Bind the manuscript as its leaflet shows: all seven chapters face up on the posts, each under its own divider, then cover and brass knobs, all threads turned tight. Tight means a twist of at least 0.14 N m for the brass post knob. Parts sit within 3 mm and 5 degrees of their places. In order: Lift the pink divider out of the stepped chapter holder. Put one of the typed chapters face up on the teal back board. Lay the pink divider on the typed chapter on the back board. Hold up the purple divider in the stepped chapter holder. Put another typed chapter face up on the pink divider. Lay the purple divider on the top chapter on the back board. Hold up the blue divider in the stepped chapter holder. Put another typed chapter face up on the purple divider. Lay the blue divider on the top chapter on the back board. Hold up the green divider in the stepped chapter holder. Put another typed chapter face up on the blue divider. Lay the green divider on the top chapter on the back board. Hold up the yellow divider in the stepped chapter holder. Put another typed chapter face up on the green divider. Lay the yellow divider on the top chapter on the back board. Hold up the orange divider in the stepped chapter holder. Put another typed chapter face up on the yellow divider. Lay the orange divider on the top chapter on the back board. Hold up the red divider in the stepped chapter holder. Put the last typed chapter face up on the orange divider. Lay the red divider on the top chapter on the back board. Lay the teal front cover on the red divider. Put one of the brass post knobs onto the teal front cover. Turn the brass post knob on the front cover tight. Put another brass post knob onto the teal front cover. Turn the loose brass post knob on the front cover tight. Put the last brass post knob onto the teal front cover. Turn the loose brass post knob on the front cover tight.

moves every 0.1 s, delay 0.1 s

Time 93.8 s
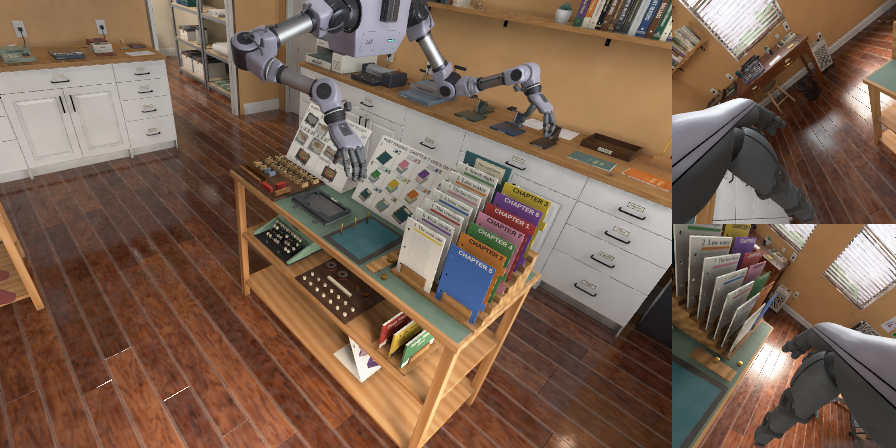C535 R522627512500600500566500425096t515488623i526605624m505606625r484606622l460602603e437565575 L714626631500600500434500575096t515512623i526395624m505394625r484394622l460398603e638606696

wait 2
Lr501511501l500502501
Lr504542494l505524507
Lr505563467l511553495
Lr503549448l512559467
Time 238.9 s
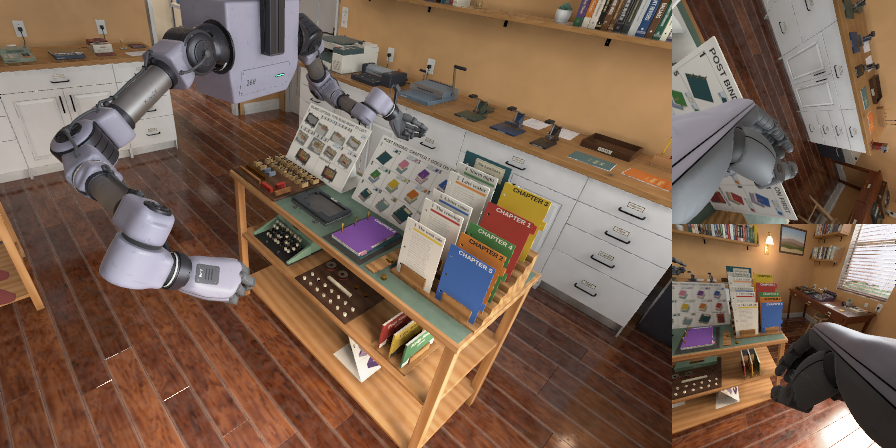C535 R468638394510585552599485505013t515533625i522561625m505561625r489540566l473537559e389588427 L595626607595519476498425434013t515467625i522439625m505440626r489460566l473462559e495609657

B529515583
B529515582
B528514579
B526513573
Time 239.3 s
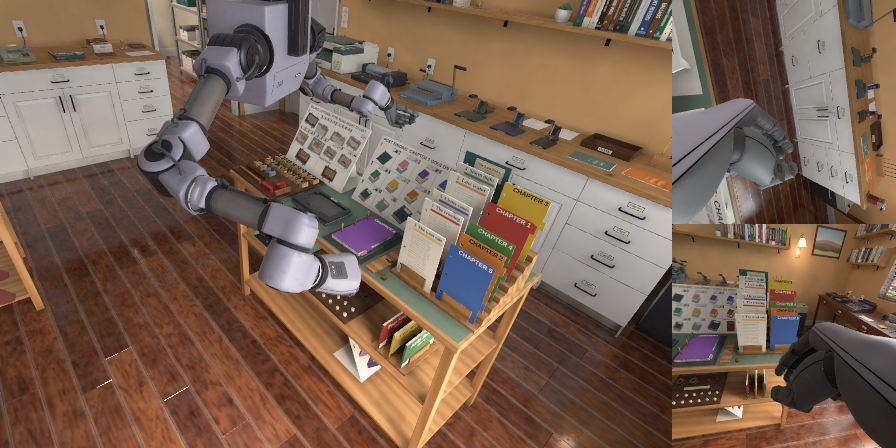C535 R519638405497585553594485529013t515533625i522561625m505561625r489540566l473537559e435588417 L590627642598519500514425435013t515467625i522439625m505440626r489460566l473462559e481608667

B524513570
B522511562
B520510556
L500500500 B517508548
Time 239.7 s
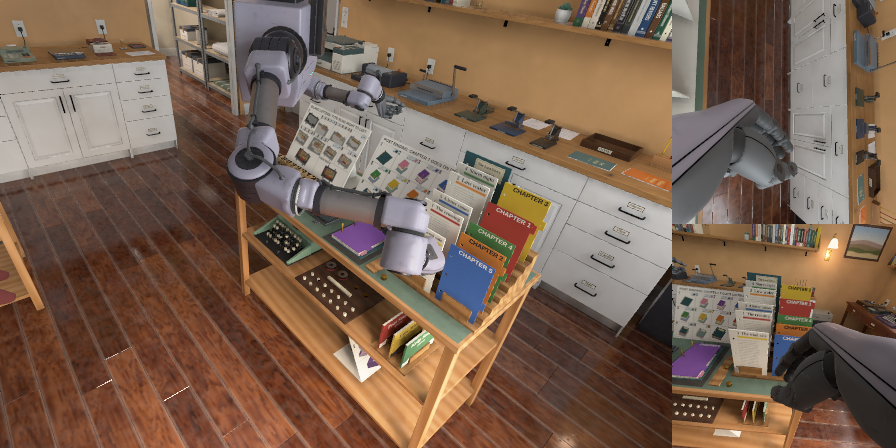C535 R555638421487585551588485546013t515533625i522561625m505561625r489540566l473537559e474588418 L582627667597519518526425439013t515467625i522439625m505440626r489460566l473462559e468609672

B514507540
B511505531
B508503522
B504502511
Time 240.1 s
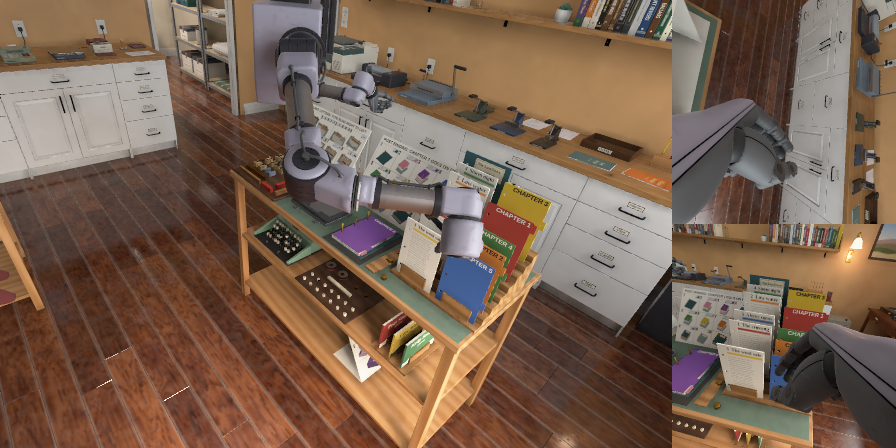C535 R581638438480585549580485558013t515533625i522561625m505561625r489540566l473537559e497588422 L572626686593519531534425443013t515467625i522439625m505440626r489460566l473462559e460609674

hold
hold
hold
hold
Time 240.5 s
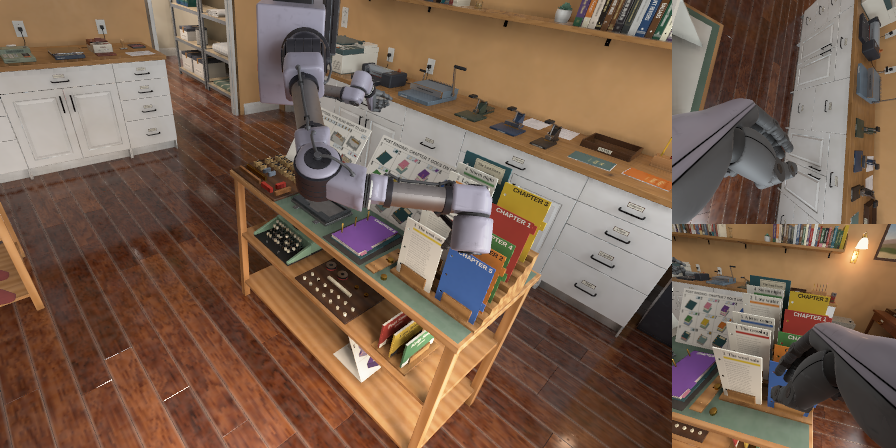C535 R584638440479585548579485559013t515533625i522561625m505561625r489540566l473537559e500588423 L570627688592519533535425444013t515467625i522439625m505440626r489460566l473462559e459609674

hold
R506500501
R514499502501501499500
R527499505502502497500
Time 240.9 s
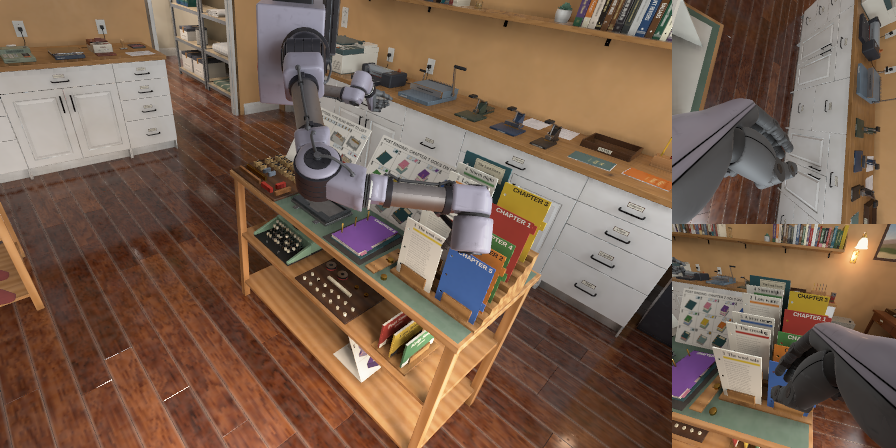C535 R585638440480585548579485559013t515533625i522561625m505561625r489540566l473537559e501589424 L570627688592519533536425444013t515467625i522439625m505440626r489460566l473462559e459609674

R537500507503503496500
R544508512504504495500
R545517517505504494500
R538526521505504494500
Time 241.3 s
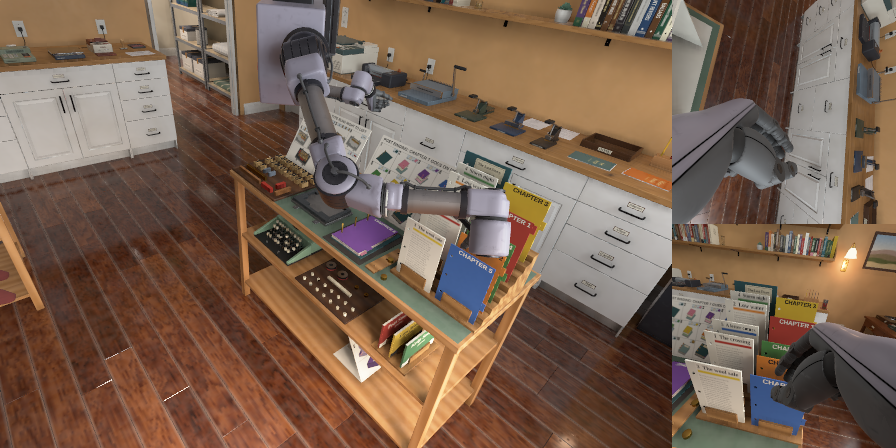C535 R599639443486584553581478555013t515533625i522561625m505561625r489540566l473537559e513598433 L570627688592519534536425444013t515467625i522439625m505440626r489460566l473462559e459609673

R527528521504504495500
R516524515503504496500
R510516509
R505507504500501498500
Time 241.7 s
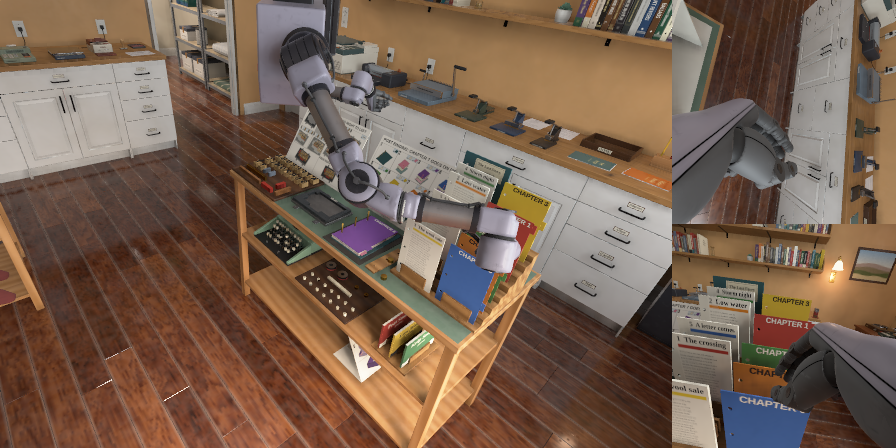C535 R612649451495580559581469549013t515533625i522561625m505561625r489540566l473537559e525605444 L570627688592519534536425444013t515467625i522439625m505440626r489460566l473462559e459609673

hold
hold
hold
R497506501
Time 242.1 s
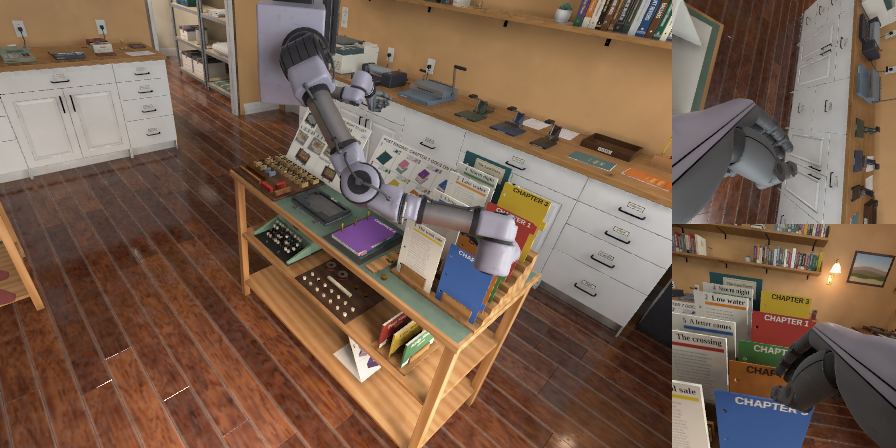C535 R613651452497580559581467548013t515533625i522561625m505561625r489540566l473537559e526605445 L570627688592519533536425444013t515467625i522439625m505440626r489460566l473462559e459609674

R493513504
R490519506
R490521507501501501500
R491520506
